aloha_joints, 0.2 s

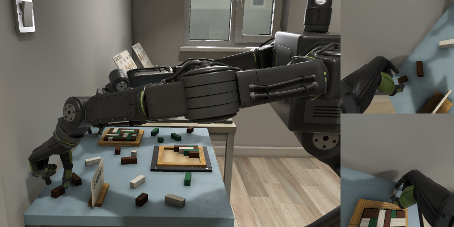R joints 73 13 -70 43 41 -62 48, 716 -161 24, -1 0 -100, 97 -23 -1, 15, tips 15 26 124, 16 68 125, 6 43 74, -10 40 66, -21 39 60. L joints 88 37 -104 63 -95 40 -163, 671 249 37, 0 0 -100, -97 25 0, 20, tips 15 -22 124, 15 -71 125, 6 -43 74, -10 -40 66, -21 -39 60. Torso joints 320. Base. Camera 318 912 419, 10 -95 -28, -99 -11 1
[1.536, 0.644, -1.813, 1.100, -1.664, 0.694, -2.840, 0.21, 0.015, -0.022, 0.124, 0.015, -0.071, 0.125, 0.006, -0.043, 0.074, -0.010, -0.040, 0.066, -0.021, -0.039, 0.060, 1.281, 0.226, -1.220, 0.757, 0.712, -1.090, 0.832, 0.16, 0.015, 0.026, 0.124, 0.016, 0.068, 0.125, 0.006, 0.043, 0.074, -0.010, 0.040, 0.066, -0.021, 0.039, 0.060, 0.320, 0.000, 0.000, 0.000]

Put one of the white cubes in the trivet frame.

[1.536, 0.644, -1.813, 1.101, -1.664, 0.694, -2.840, 0.21, 0.015, -0.022, 0.124, 0.016, -0.071, 0.125, 0.006, -0.043, 0.074, -0.010, -0.040, 0.065, -0.022, -0.039, 0.059, 1.276, 0.222, -1.219, 0.749, 0.710, -1.079, 0.828, 0.16, 0.015, 0.025, 0.124, 0.015, 0.069, 0.126, 0.006, 0.044, 0.074, -0.010, 0.040, 0.066, -0.021, 0.039, 0.059, 0.320, 0.000, 0.000, 0.000]
